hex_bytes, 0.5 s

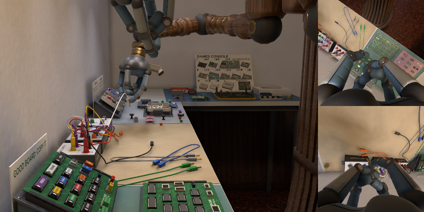R -119 237 1452, -18 91 -37, -40 -41 -82, 0, tips 0 20 150, 13 1 176, 0 -24 107, -13 1 176. L -11 16 812, 21 93 31, 97 -15 -19, 0, tips 0 -20 148, 20 0 179, 0 24 107, -20 0 179. Base. Camera 383, 0 18 98, 100 0 0

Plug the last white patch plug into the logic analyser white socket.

4F289B8043D98F86C9FFF8008008008008008008008008008008008008037FD801800800800FFF8007FA820800800800800800800800800800800800800
